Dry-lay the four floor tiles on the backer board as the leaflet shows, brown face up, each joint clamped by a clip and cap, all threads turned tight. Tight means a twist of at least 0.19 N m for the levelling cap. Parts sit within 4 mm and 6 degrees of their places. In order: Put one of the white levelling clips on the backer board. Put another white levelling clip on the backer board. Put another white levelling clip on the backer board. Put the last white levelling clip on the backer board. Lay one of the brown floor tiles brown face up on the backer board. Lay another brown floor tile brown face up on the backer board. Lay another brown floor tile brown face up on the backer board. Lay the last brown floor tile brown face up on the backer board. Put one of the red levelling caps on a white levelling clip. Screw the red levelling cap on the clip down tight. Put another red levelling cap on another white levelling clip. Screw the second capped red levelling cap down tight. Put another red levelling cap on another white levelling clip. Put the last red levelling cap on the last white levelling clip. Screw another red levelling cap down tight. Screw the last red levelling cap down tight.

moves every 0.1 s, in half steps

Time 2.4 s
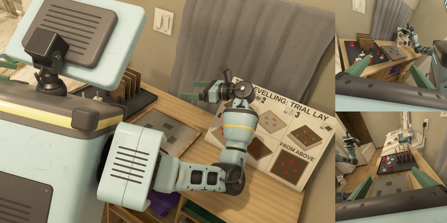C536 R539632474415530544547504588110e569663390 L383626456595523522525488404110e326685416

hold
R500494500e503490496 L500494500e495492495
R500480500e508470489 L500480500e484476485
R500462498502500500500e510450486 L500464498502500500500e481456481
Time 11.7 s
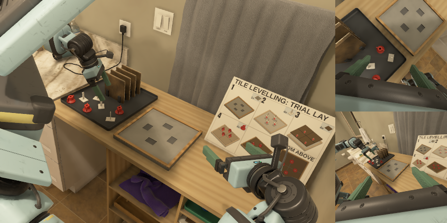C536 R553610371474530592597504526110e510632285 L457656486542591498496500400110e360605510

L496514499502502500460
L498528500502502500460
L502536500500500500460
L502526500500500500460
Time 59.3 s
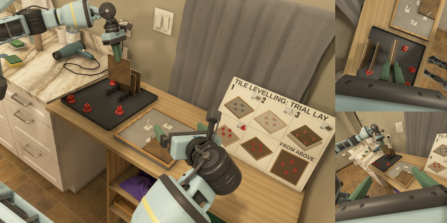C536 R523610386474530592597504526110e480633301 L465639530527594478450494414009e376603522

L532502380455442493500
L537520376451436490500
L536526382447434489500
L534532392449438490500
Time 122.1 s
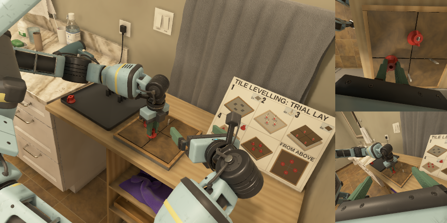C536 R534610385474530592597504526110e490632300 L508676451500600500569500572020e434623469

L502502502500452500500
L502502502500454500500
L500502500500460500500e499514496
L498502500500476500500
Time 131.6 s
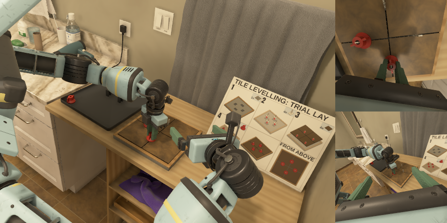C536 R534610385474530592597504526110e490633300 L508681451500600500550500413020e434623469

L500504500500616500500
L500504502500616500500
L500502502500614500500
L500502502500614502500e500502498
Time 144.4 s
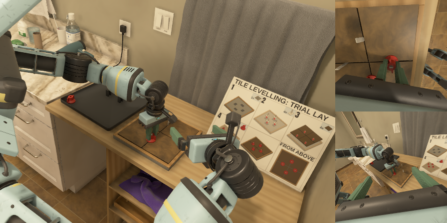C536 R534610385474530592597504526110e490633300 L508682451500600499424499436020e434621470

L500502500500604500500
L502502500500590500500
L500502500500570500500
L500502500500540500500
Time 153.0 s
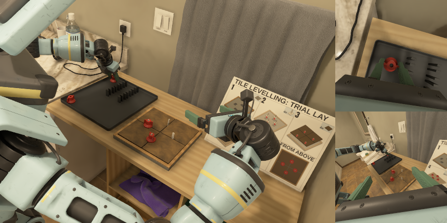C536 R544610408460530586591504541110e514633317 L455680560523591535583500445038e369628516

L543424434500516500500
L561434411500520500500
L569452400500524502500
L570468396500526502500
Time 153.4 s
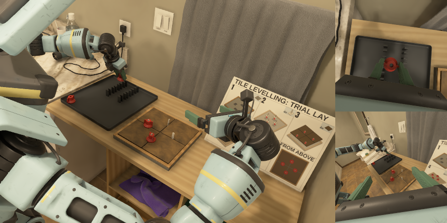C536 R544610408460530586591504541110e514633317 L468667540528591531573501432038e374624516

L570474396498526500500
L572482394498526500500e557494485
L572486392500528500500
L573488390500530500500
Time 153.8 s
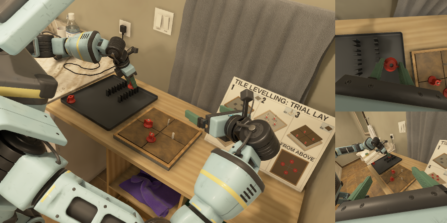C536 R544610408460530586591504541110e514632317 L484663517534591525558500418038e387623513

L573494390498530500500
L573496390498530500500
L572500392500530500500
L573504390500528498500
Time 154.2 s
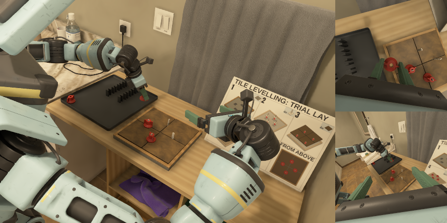C536 R544610408460530586591504541110e514632317 L500663493538591516538500407038e403624505

L571506390500526498500
L570508392500526500500
L570512392500524500500
L570520392500522498500
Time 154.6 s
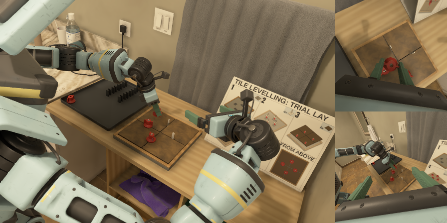C536 R544610408460530586591504541110e514632317 L515665469541591508520500402038e419624492

L566526397500520498500
L549532423500516500500
L530532454498510500500
L513522480
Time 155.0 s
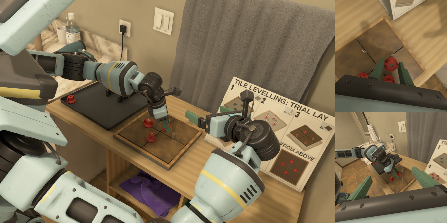C536 R544610408460530586591504541110e514632317 L525672454541591503509499400038e429625478

L505508495
hold
hold
L512502502
L526504504502500498500
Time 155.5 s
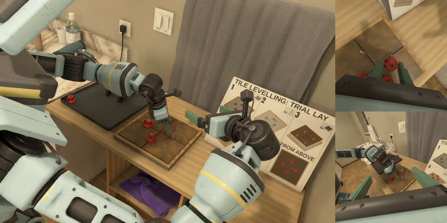C536 R544610408460530586591504541110e514633317 L526672454542591503510499400038e430625477

L532506503
L528510503
L516512503
L504512503
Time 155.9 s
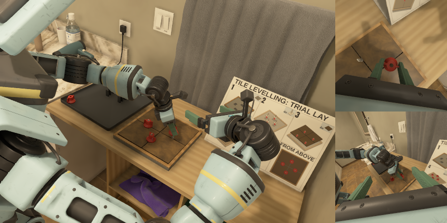C536 R544610408460530586591504541110e514632317 L532674455542591504510500400038e433624471

L500510500
L502506500
L500504500
L498502502
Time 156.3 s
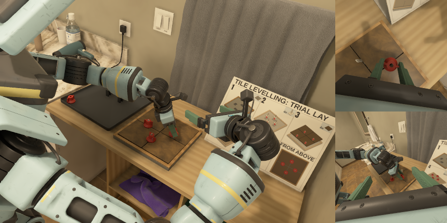C536 R544610408460530586591504541110e514632317 L532676455542590504509500400038e433625470

L498502502
L500504500
hold
hold
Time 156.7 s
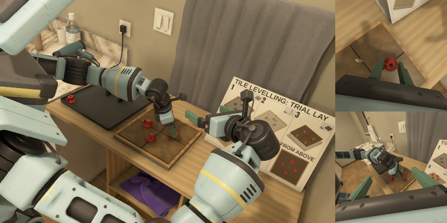C536 R544610408460530587591504541110e514633317 L532676455542590504510500400038e433625470

hold
L500506500
L500514500
L500516500
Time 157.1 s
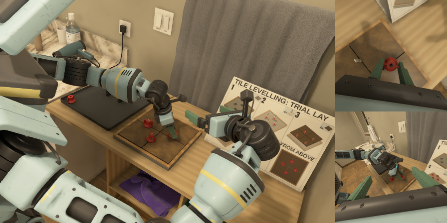C536 R544610408460530586591504541110e514633317 L532678455542591504510500400038e433626470

L500514500
L500510500
L500508500
hold
hold
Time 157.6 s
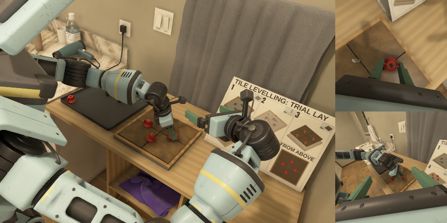C536 R544610408460530587591504541110e514632317 L532680455543590504509500400038e433627469

L500504500500500500518
hold
hold
hold
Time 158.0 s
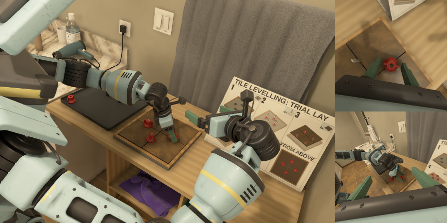C536 R544610408460530586591504541110e514633317 L532680455543590504509500400056e433627469

L498496500
L491478505500498500500
L479456515500496500484
L455442539500492500500
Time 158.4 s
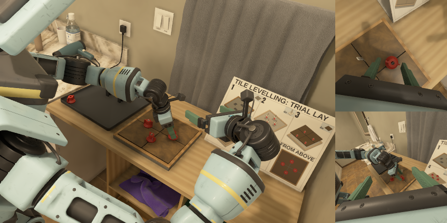C536 R544610408460530587591504541110e514633317 L530675456543590505511500401055e431626474

L429442563500488502500
L414448577498484502500
L410452580498480500500
L409456582500480500500
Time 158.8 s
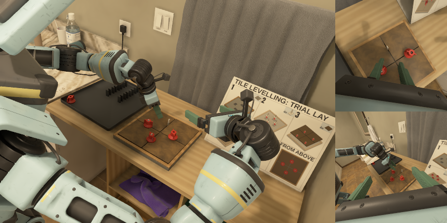C536 R544610408460530587591504541110e514633317 L515665470542590509520500402040e417624494

L409458584500478502500
L409460584500476502500
L407464586500476502500
L407464586500476502500
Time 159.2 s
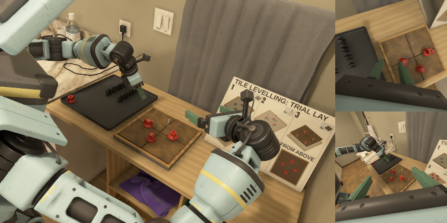C536 R544610408460530587591504541110e514633317 L492655490540590517539500408040e400622508

L407466586500476502500
L409468586500476502500
L407470586500474500500
L406470588500474500500
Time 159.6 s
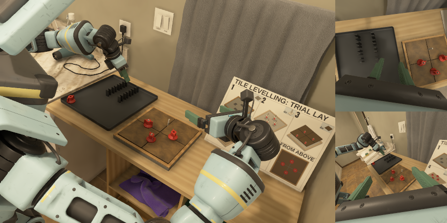C536 R544610408460530587591504541110e514633317 L475648506536590523553500415040e381619516

L406470588500476502500
L407472586500478502500
L407474586500478500500
L407476586500478500500e412474506
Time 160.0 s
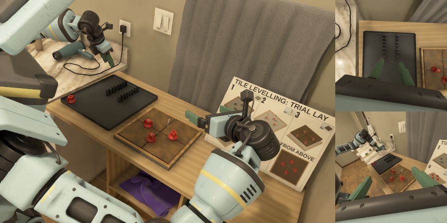C536 R544610408460530587591504541110e514633317 L452641527531590530569500427040e361615520

L406478588500480500500
L407484586500482502500
L409492582500484502500
L430504566500488500500
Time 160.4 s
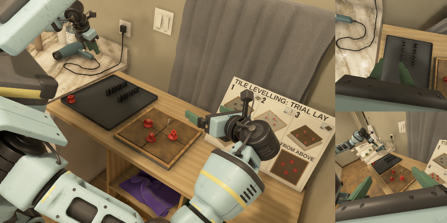C536 R544610408460530587591504541110e514633317 L431638546526591533578500438040e343610519

L455514541500492500500
L478512521
hold
L500500500
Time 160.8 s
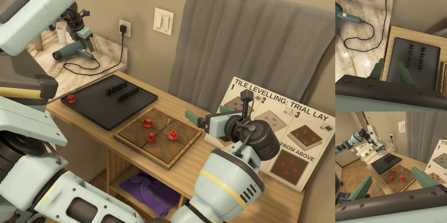C536 R544610408460530587591504541110e514633317 L425640552525591534580500441040e338610517

hold
hold
B500505506
B500513516
B500521526
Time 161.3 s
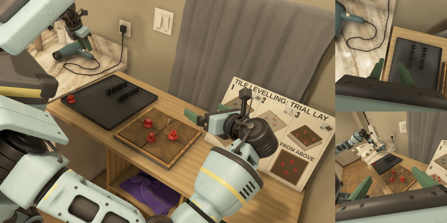C536 R543610410459530586591504542110e514633321 L422639553524591535581500442040e334610518

B500526532
B501528534
B501527533
B500523528
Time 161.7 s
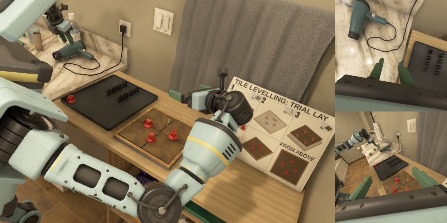C536 R531610434451530582586504551110e512633343 L398640565521591537586500450040e313610521

B500515519
B500506509
hold
hold
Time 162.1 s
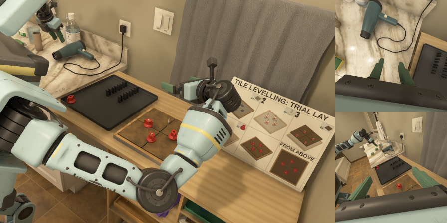C536 R525610446447530579584504555110e511633351 L385640569520591538589500454040e305610521

hold
hold
hold
hold
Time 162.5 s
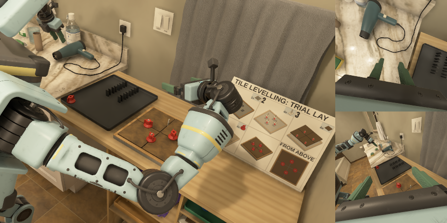C536 R525610445447530579584504555110e511633351 L386640569520591538589500454040e305610521

hold
R482490511
R457480525500500500460
R428488545500500500460
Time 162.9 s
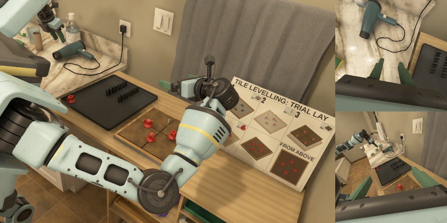C536 R523609447447530579584504555110e511633351 L386640569519591538589500454040e305610521

R403504559500500500460
R394516564498500500465
R392522563496498497500
R393530561493494493500
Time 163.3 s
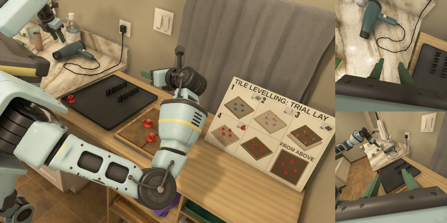C536 R499611461447532578583504555058e509637357 L386640569519591538589500454040e305610521

R393536561487492490500
R395538562484490487500
R395542560482488487500
R397546558480488485500
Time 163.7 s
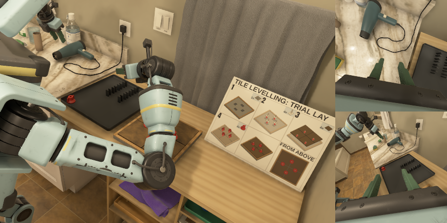C536 R478618473445544571580503560058e509637371 L386640569519591538589500454040e305610521

R400548556479486482500
R401552557479486480500
R401556557481486479500
R402560555481486479500
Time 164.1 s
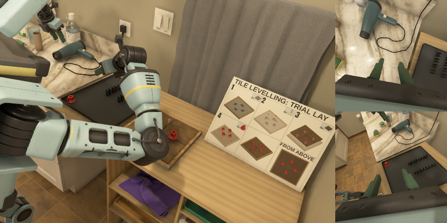C536 R456629485446561557574502568058e504635393 L386640569519591538589500454040e305610521

R404562553479486478500
R406566553481486479500
R410570552483486479500
R415576549483488479500
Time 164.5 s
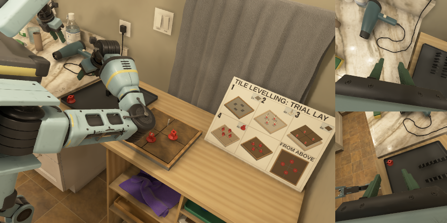C536 R432646499453579539565501576058e492632414 L386640569519591538589500454040e305610521

R420582546485488479500
R426592543487490482500
R437596536488490484500
R457584525492492489500
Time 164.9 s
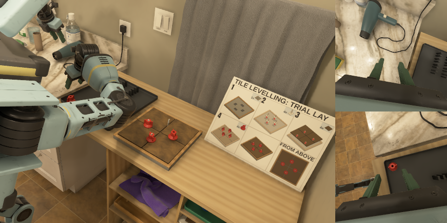C536 R416665508462589526558501581058e475632428 L386640569519591538589500454040e305610521

R477562515497496493500
R493534505
R498512502500500500500
R500502500
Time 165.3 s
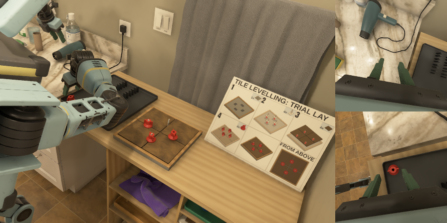C536 R413674510465590524557500582058e470634430 L386640569519591538589500454040e305610521

hold
hold
Re506488503
Re515468507
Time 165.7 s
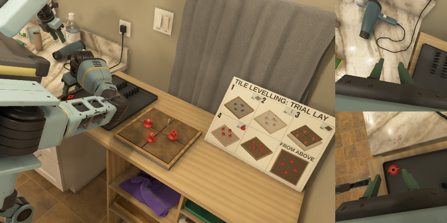C536 R413674510465590524557500582058e471633430 L386640569519591538589500454040e305610521

Re519456507
R500500500e515454509
Re513454508
hold
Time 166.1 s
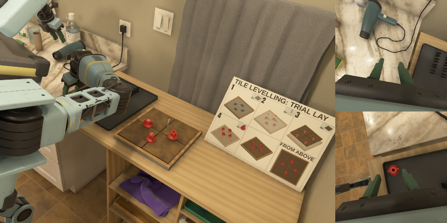C536 R413674510465590524557500582058e474623431 L386640569519591538589500454040e305610521

hold
hold
R499518506500492500489
R496536512500486498500
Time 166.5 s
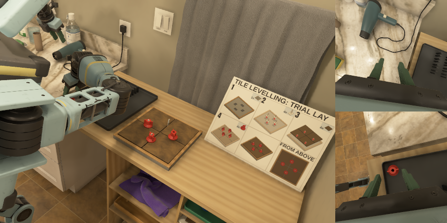C536 R413677511464591523554500584051e474623432 L386640569519591538589500454040e305610521

R492544513500488500500
R488542512500492500500
R490536509
R491526505
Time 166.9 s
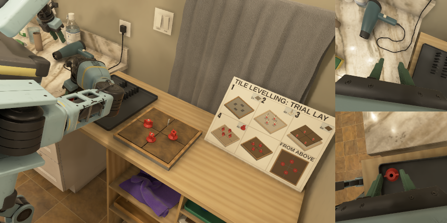C536 R411685513463591521549500587047e468627434 L386640569519591538589500454040e305610521

R495512503
hold
hold
R496500499500500500460
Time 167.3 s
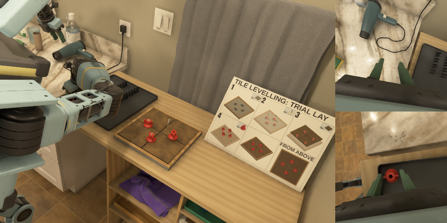C536 R411686513464591521549500587047e467628434 L386640569519591538589500454040e305610521

R498500500500500500460
R498500500500500500460
R500500500500500500490
R500500500500500500490
R500500500500500500490
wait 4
R509480497500504500500
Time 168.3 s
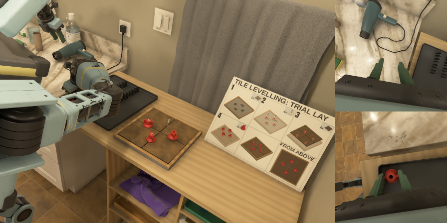C536 R410686513464591521549500587038e467628434 L386640569519591538589500454040e305610521

R524458492500510500500
R560450481500522500500
R596454469500534500500
R616462460500544500500e597470439
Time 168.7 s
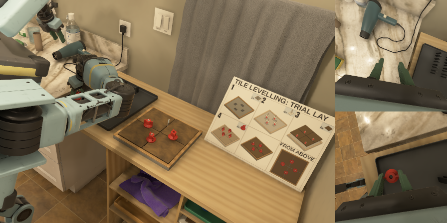C536 R422676509468591527563499578038e480623428 L385640569520591538589500454040e305610521

R619468457498550500500
R620474459498554500500
R620480459498558500500
R623482457500560500500
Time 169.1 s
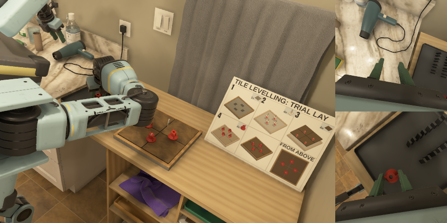C536 R449670500481591538589500547038e498618412 L386640569520591538589500454040e305610521

R623484457500560500500
R623486457498562500500
R625488458498562500500
R623490455500560500500e532484438
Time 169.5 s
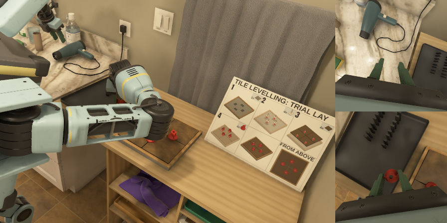C536 R473667492497591542600500507038e508616397 L386640569520591538589500454040e305610521

R623492453500558498500
R625496454498558498500
R623500453498554500500
R619508453500548500500
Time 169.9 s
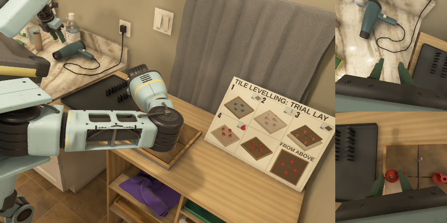C536 R503666481517591539591500459038e513614384 L386640569520591538589500454040e305610521

R613514454500542500500
R587522466498532498500e505500472
R554526479500520498500
R526518492500510500500
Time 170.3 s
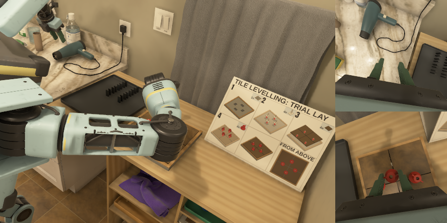C536 R523670473527590534579500438038e515614378 L386639569520591538589500454040e305610521

R507508497
hold
hold
R508500513
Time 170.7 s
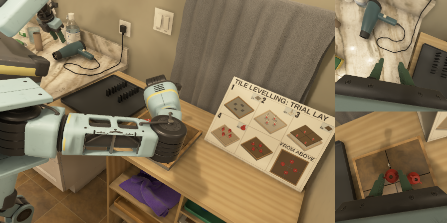C536 R524671473527591533578500437038e515615378 L386640569519591538589500454040e305610521

R517502529
R520504536
R519508532
R511510518
